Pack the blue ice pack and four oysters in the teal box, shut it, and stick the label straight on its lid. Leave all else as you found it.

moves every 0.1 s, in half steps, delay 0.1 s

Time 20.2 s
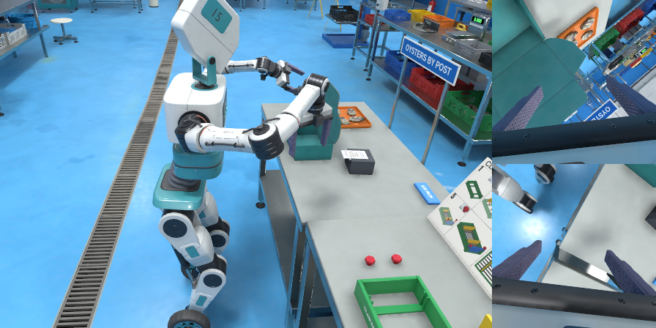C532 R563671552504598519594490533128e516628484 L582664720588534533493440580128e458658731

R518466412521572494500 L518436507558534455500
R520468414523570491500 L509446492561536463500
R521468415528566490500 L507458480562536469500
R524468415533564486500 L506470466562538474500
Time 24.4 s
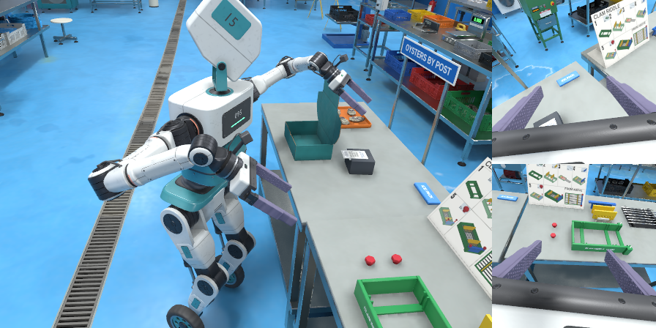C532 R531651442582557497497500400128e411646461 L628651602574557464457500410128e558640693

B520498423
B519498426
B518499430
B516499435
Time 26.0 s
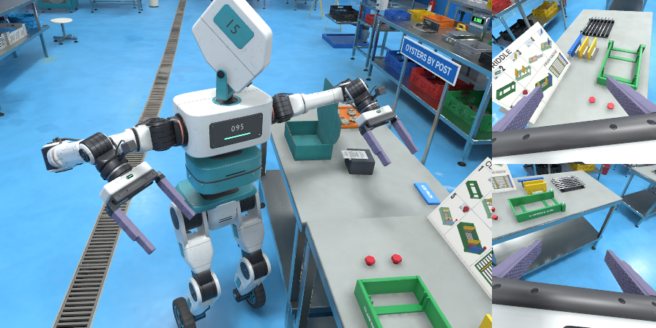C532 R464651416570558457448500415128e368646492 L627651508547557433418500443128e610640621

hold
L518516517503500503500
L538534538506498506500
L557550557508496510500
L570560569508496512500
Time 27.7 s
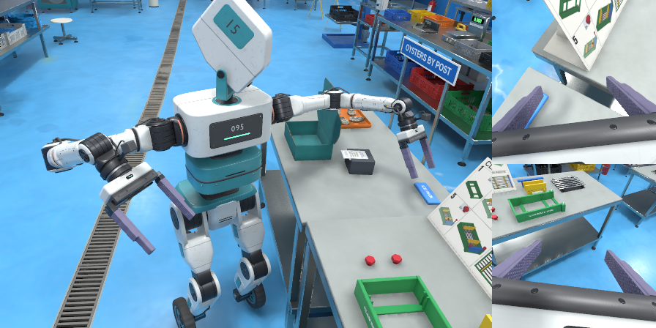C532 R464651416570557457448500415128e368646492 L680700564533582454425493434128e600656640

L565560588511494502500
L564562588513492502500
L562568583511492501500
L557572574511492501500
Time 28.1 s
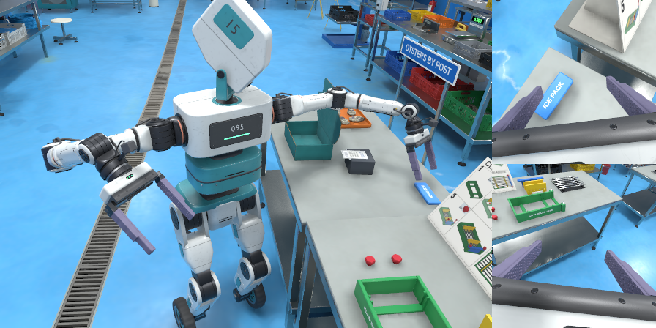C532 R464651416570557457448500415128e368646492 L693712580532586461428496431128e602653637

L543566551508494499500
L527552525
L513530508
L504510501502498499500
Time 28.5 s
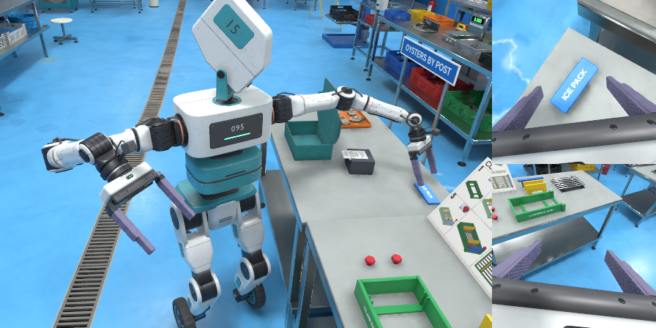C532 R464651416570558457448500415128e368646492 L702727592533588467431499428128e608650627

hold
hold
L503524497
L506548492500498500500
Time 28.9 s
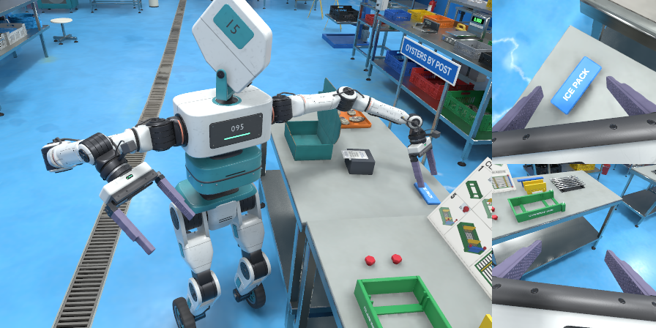C532 R464651416570558457448500415128e368646492 L703727592534588468431500428128e608650627

L508552491
Re500498500 L508546491e511516469
L506540494499500498500
L505538496
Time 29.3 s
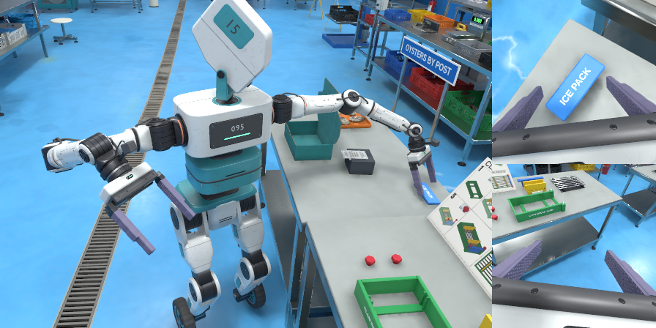C532 R464651416570558457448500415128e368646492 L704738590534588468432500427128e611653619

L505522496
hold
hold
L500500500500500500460
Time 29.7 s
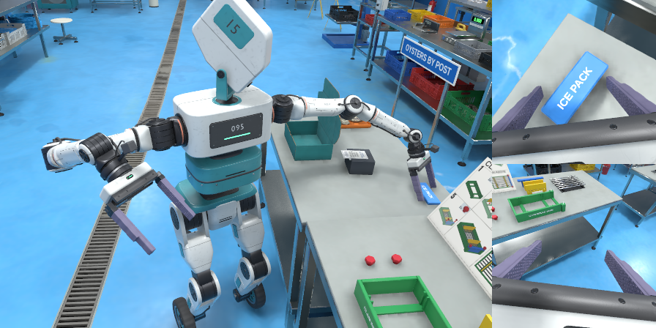C532 R464651416570558457448500415128e368646492 L705742589535588468432500427128e612655616

L500500500500500500460
L500500500500500500460
L500500500500500500460
L498500501500500500460
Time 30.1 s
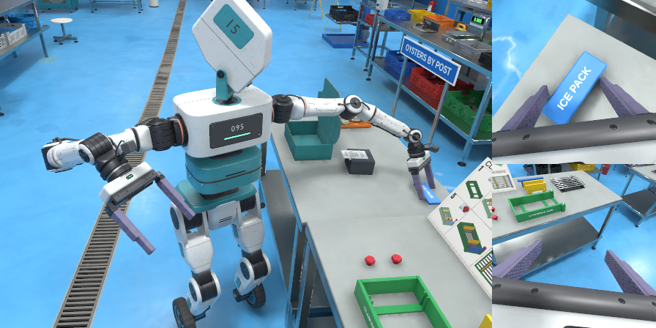C532 R464651416570558457448500415128e368646492 L705742589535588468432500427094e612655616

L500502500500500500490
L500502500500498500490
L500502500500500500484
L500502500500500500500
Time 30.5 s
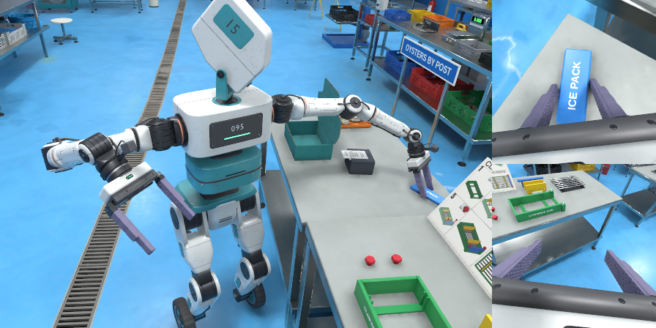C532 R464651416570558457448500415128e368646492 L705742589535588468432500427065e612654617

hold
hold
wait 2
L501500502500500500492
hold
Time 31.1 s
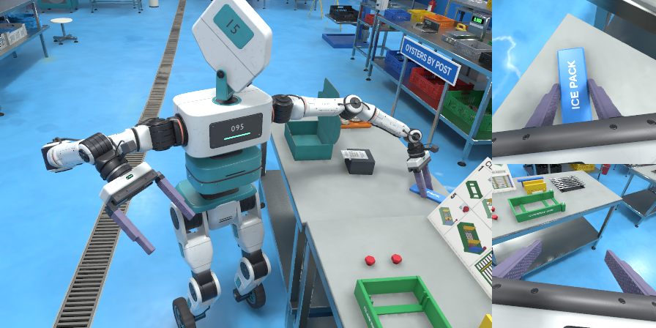C532 R464651416570558457448500415128e368646492 L705742589535588468432500427056e612655616

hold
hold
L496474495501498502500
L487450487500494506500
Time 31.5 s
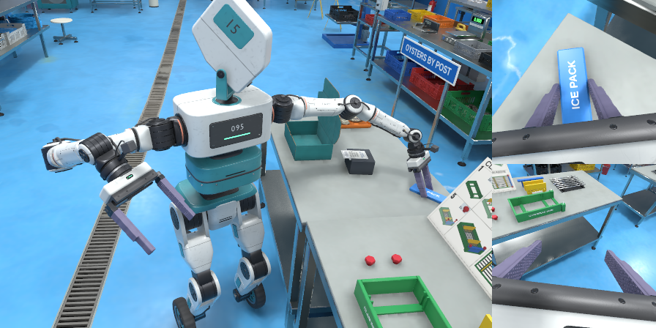C532 R464651416570558457448500415128e368646492 L704741589534588468432500427056e612653618

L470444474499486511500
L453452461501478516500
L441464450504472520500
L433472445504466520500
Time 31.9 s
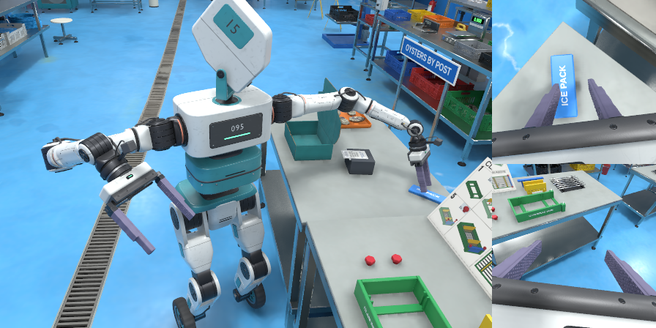C532 R464651416570558457448500415128e368646492 L695730581529592474444494417048e608650626

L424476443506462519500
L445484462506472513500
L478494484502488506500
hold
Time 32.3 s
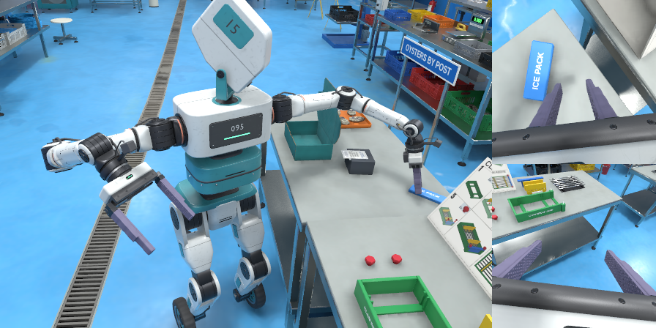C532 R463651416570558457448500415128e368646492 L684726572525595482462493408048e607649628

hold
hold
L517494518498510494534
L538488538496520489500
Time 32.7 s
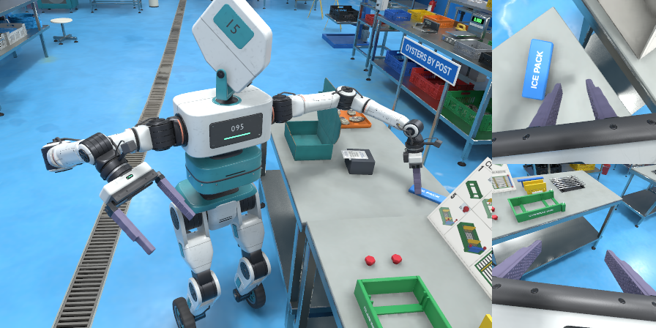C532 R464651416570558457448500415128e368646492 L684726572525595481461492408048e608649628

L556486559495528485500
L565486567496534480500
L556488559497530480500
L540494544500522481500
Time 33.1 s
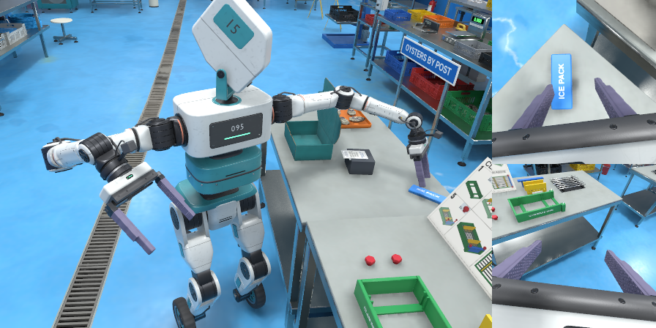C532 R464651416570558457448500415128e368646492 L697723585531591472442495419082e606650631

L526514521500512487500
L516532505
L508526499501502497500
hold
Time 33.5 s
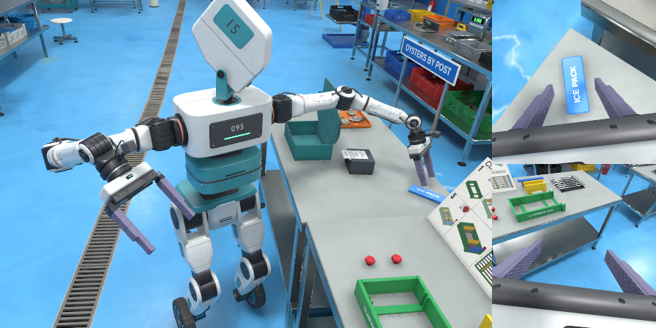C532 R464651416570558457448500415128e368646492 L702727589535588469435500424082e607650630

L500500500500500500500
hold
hold
L503526497
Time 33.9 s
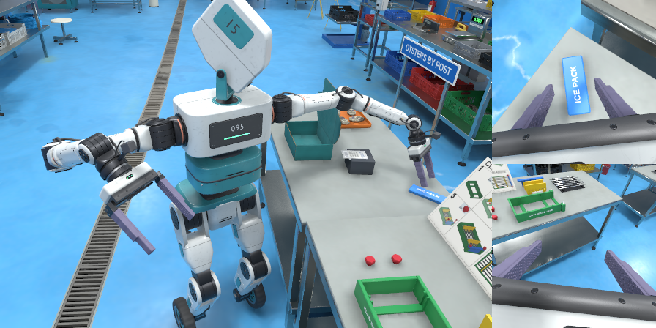C532 R464651416570558457448500415128e368646492 L702727589536588469435500424082e607650629

L508548493
L512552492
L510546492
L506540494
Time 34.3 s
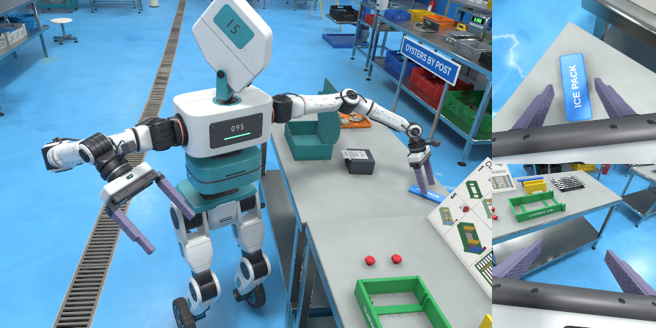C532 R464651416570558457448500415128e368646492 L704736588535588469435500424082e610651623

L506534494
L505522496
hold
hold
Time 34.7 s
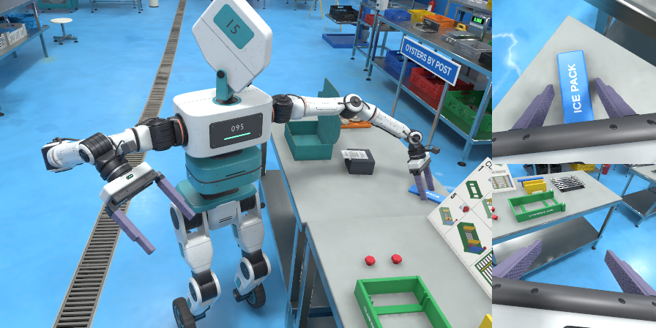C532 R464651416570558457448500415128e368646492 L705742587536588470435500424082e612654617

L500500500500498500466
hold
hold
hold
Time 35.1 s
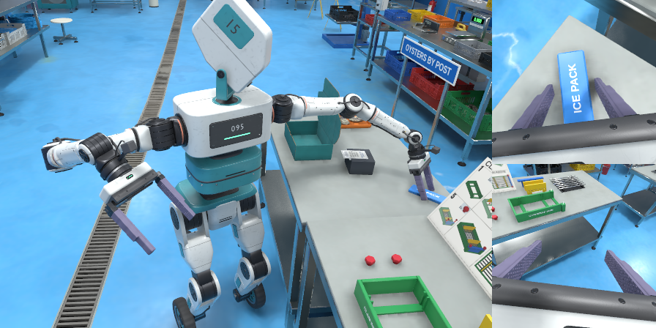C532 R464651416570558457448500415128e368646492 L705742587536588470435500424082e612653617

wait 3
L500500500500500500491
hold
hold
L494476496501498502500
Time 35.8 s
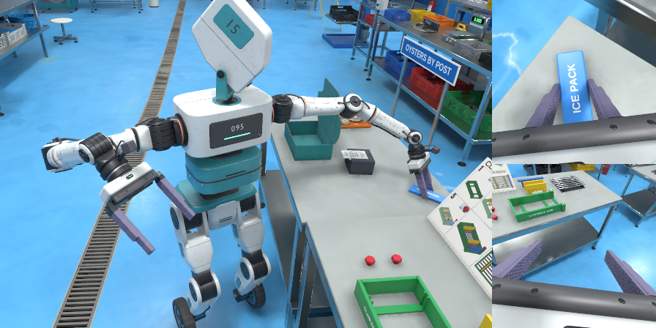C532 R464651416570558457448500415128e368646492 L705742587536588470435500424055e612654617

L488452489499496504500
L472444474501488508500
L454452458503480514500
L444462445503472516500
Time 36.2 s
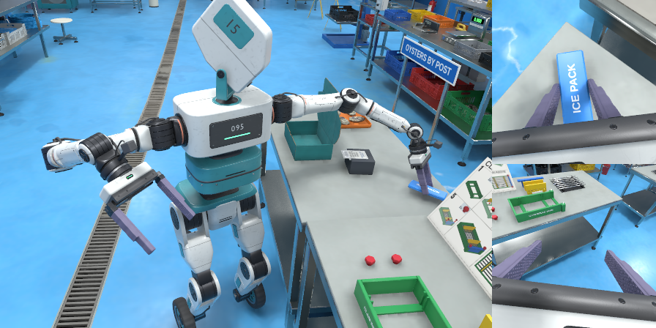C532 R464651416570558457448500415128e368646492 L699732581533591474443497418055e609650625

L435472444505468515500
L428476442504464513500
L421474442506458513500
L414470445508456510500
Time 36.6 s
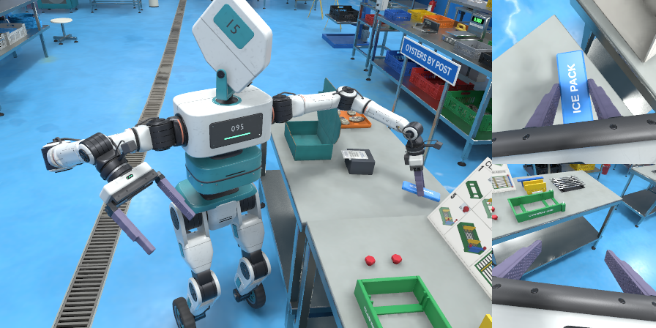C532 R464651416570558457448500415128e368646492 L685727570529594484463496407055e608649627

L412466445508456506500
L410464446509454501500
L409464442508456497500
L411470435507458496500e519478445
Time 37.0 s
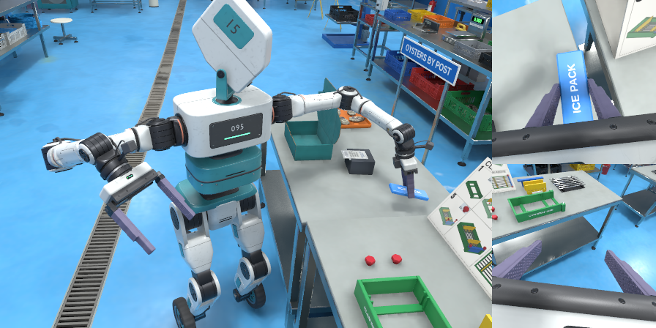C532 R464651416570558457448500415128e368646492 L666719558531595500496501400055e609648625

L415476429507462496500e523468423
L419482424506466494500
L424486418504468492500
L428490412501470491500
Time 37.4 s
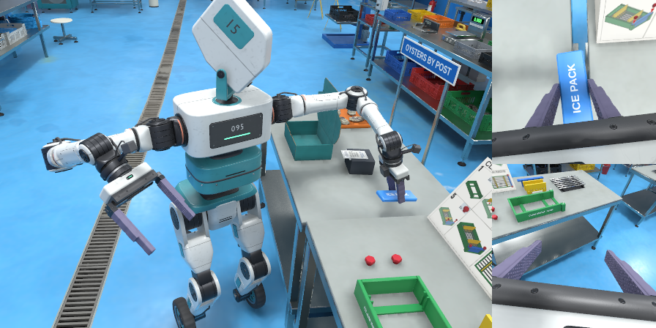C532 R464651416570558457448500415128e368646492 L648714542534593513524505403055e614642610

L431492409501474491500
L436490410499476490500
L441490412498480488500e484482389
L455490429499486490500
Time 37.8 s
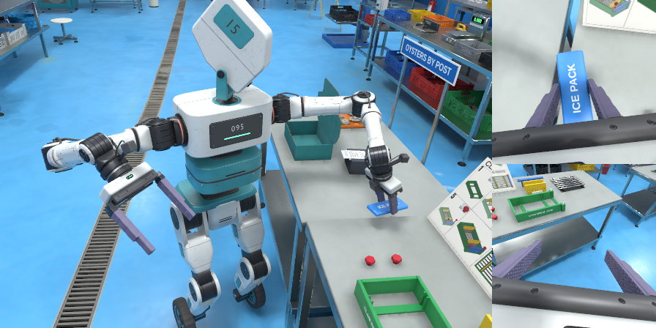C532 R464651416570558457448500415128e368646492 L633712522538590521543503410055e614638585

L468490450497490492500
L483496474
hold
L500500500500500500500
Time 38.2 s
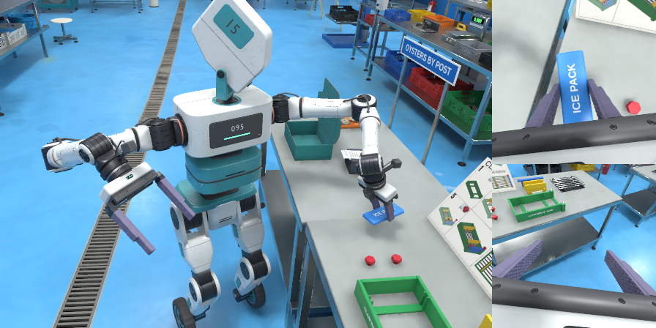C532 R464651416570558457448500415128e368646492 L627711513541589522548500412055e611636571

hold
L500498500
B495500495
B486500487
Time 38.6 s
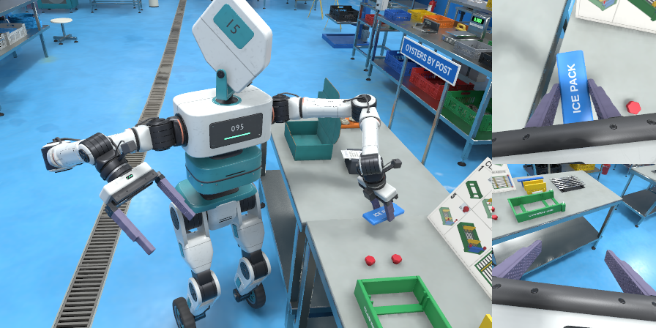C532 R463651416570558457448500415128e368646492 L627711513541589522548500412055e611636571

B475500478
B465501470
R495498504 L498498501 B456502462
R497498503 B449502456
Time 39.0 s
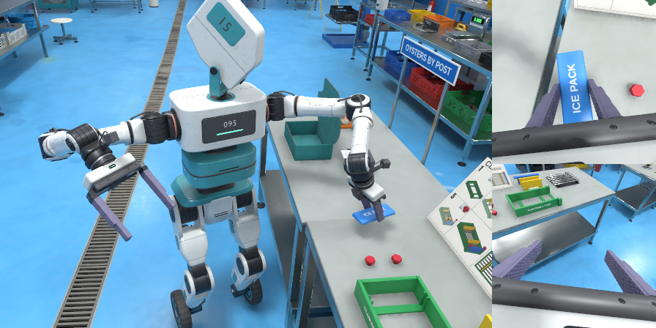C532 R442651431565558451440500420128e354646516 L614711513543589519540500408055e603636572

L498498501 B443502450
B439503446
B435504442
L500498500 B433504441
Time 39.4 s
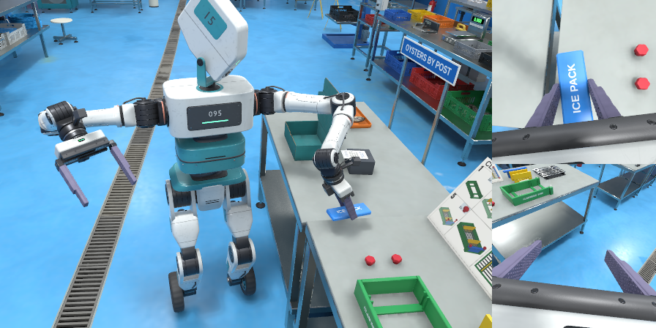C532 R412651459558557442429500429128e339646548 L594711515545588513527500404055e593636575

B433504441
R498500501 B435504442
B437503444
B442503448
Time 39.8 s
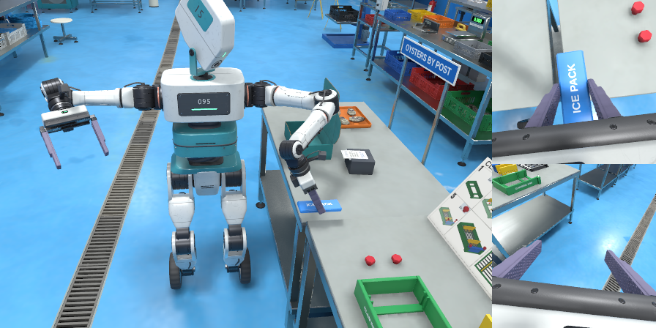C532 R377651505545557432417500445128e323646614 L567710523547588503507500400055e576636582

R501500499 B448502453
B455502460
L501502499 B463501467
B472501475
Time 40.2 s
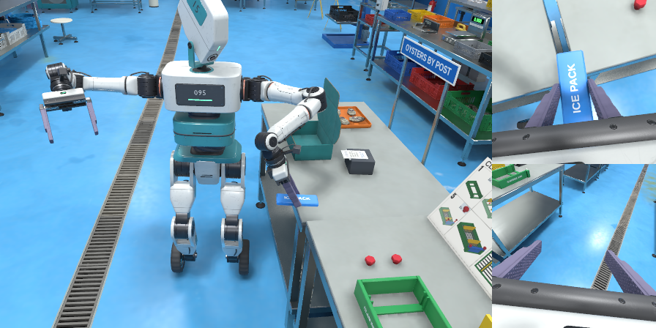C532 R361651534537557427411500455128e320646645 L552710531547588498495500400055e569636587

R501502496 L503502500 B482500484
R504502495 B491500493
B495500499
L501500498 B491500502
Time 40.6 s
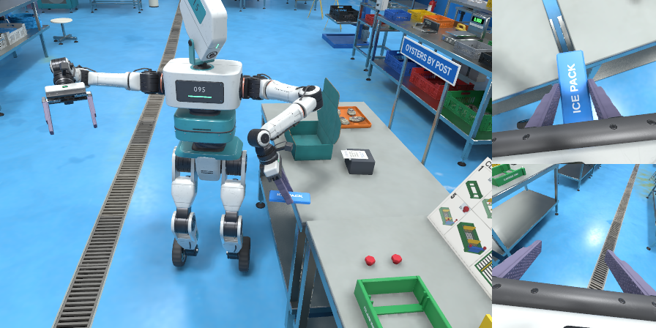C532 R357651545534557425409500458128e320646661 L547711534546588496491500400055e566636591

B483500504
B474500505
B466500506
B458499508
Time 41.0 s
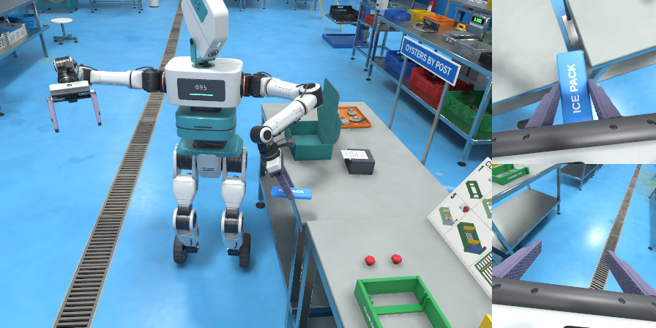C532 R360651554535558426410500457128e321646669 L550711545546589497493500400055e568636603

B452499509
B447500510
B442500511
B437499513
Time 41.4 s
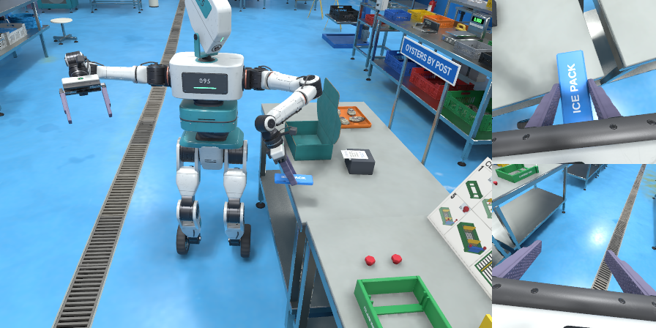C532 R365651574537558427411500454128e323646688 L555711571546589498496500400055e571636629

B434499513
B432499513
B431499513
B430499514
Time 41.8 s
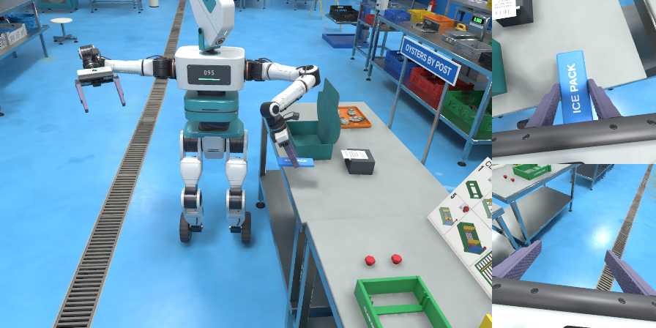C532 R370651596540558429413500451128e323646706 L560711601547589500499500400055e574636655

B430499514
B432499513
B434499513
B438499512
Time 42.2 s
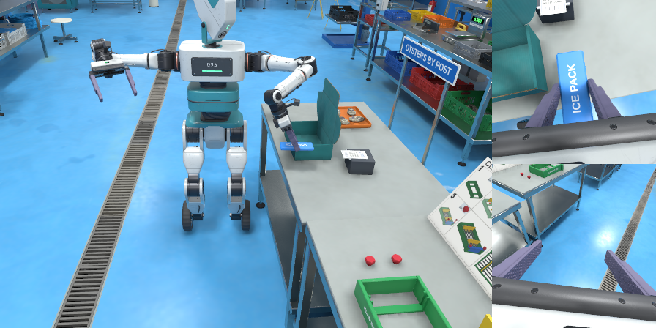C532 R375651624543557430415500448128e324646731 L565711636546589501503500400055e576636691

B442500512
B446500511
B452500509
B459499508
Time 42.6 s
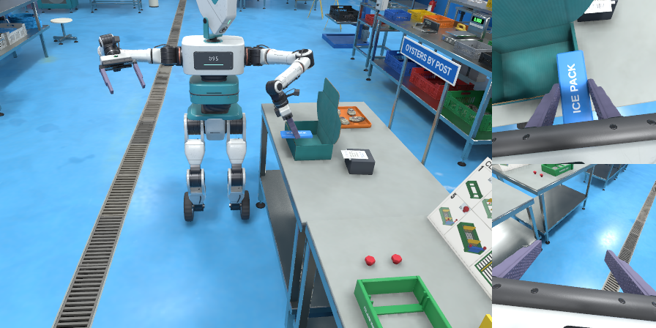C532 R378651646545557432417500445128e323646752 L568711665546589503507500400055e577636721

B466500507
B473500505
B480500503
B488500502
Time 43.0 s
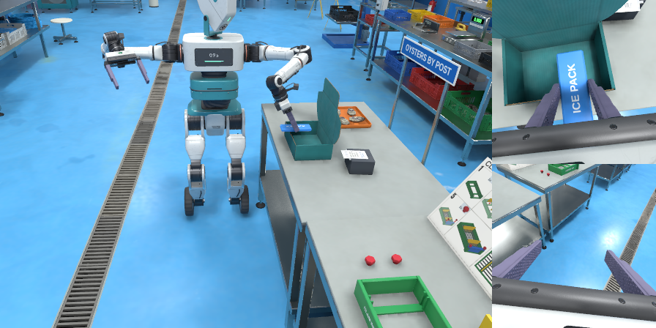C532 R379651658546557433418500443128e322646765 L568711681546589504509500400055e577636739

hold
hold
hold
hold
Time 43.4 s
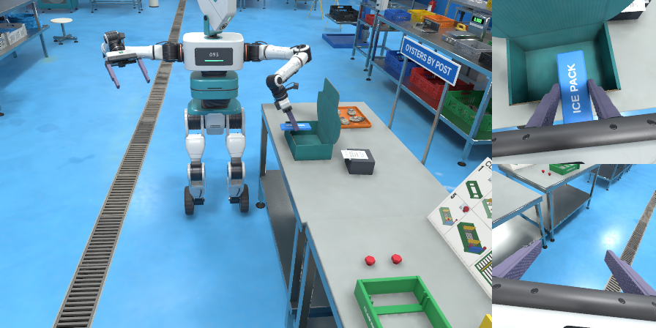C532 R379651660547558433418500443128e322646767 L569711683546589504509500400055e577636742

hold
hold
hold
L521506511
L543514523
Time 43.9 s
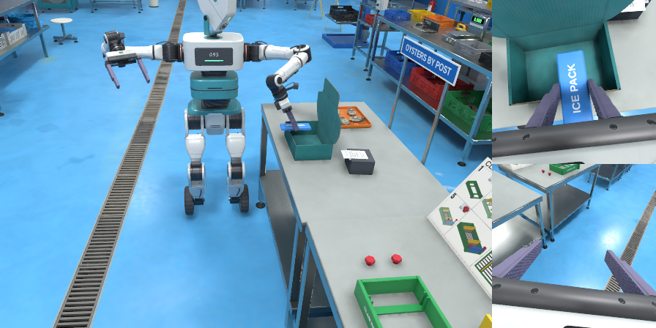C532 R379651660547558433418500443128e322646767 L569711683546589504509500400055e578636743

L564522534
L573524539500498500500
L566520534
L547514525
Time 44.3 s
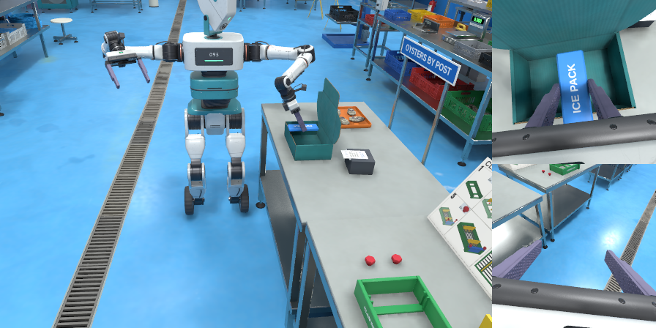C532 R379651660547557433418500443128e322646767 L581715689546589504510500400055e584639752

L523506514
L507502505500500497500
hold
hold
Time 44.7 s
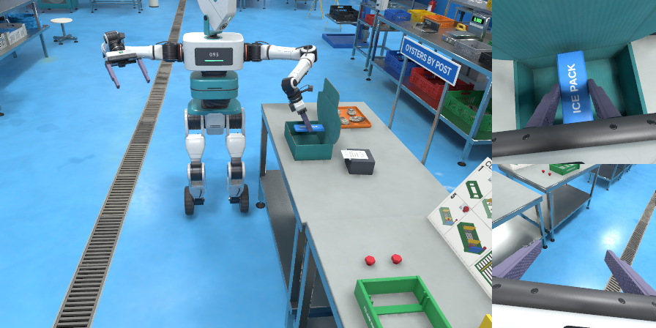C532 R379651660547558433418500443128e322646767 L588717693547588504510500400055e587640756

L500524500
L501552499
L503572497e492520483
L504578496e491522481
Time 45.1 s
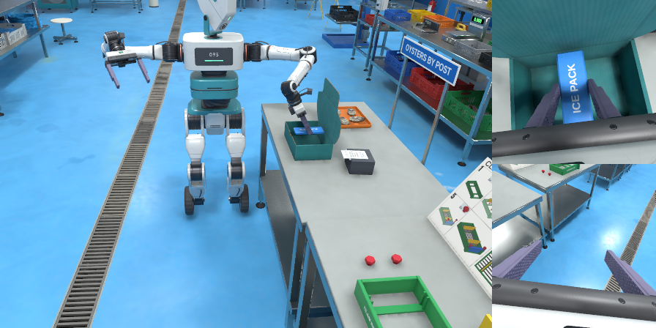C532 R379651660547558433418500443128e322645767 L588725693547588505510500401055e586643754

L503566497e494524487
L501550501500500503500e496518493
L500536500
L500526500500500500513
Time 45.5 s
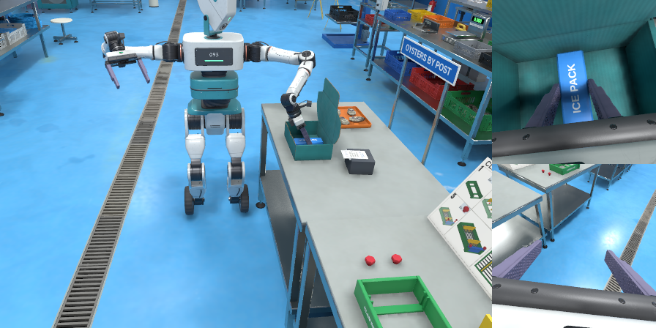C532 R379651660547558433418500443128e322646767 L589738692546588505510500401055e584647751

L500516500
hold
hold
hold
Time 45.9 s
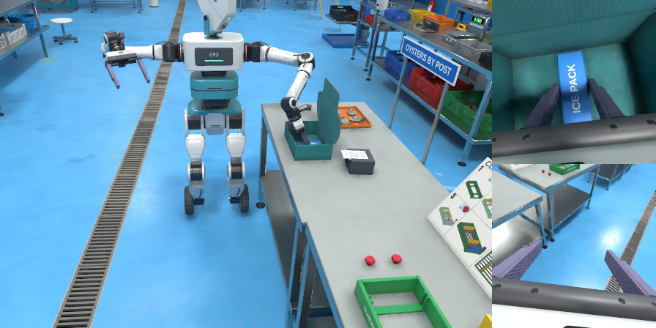C532 R379651660547558433418500443128e322646767 L589741692547588505510500401069e584648751

hold
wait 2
L500472500
L500438500500500500510
L500408506500502500500
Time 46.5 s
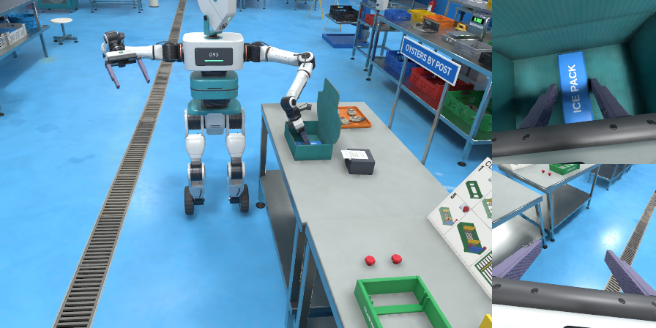C532 R379651660547558433418500443128e322646767 L589739692547588505510500401068e584647751

L501396516501506501500
L502410544505514506500
L504438572508524509500
L508468598509534510500
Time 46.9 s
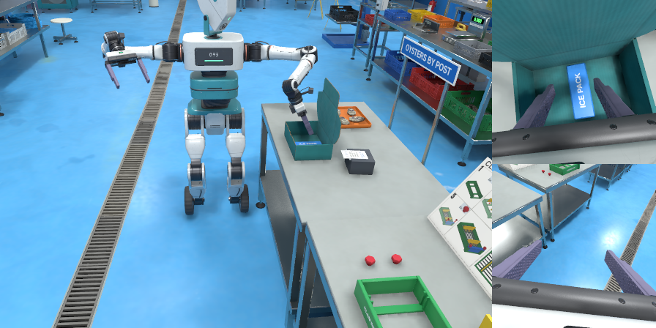C532 R379651660547557433418500443128e322646767 L589717699544590503502502400078e592641767

L509492614511540509500
L511504619512540510500
L516508618512540510500
L523510617509542510500e483562656
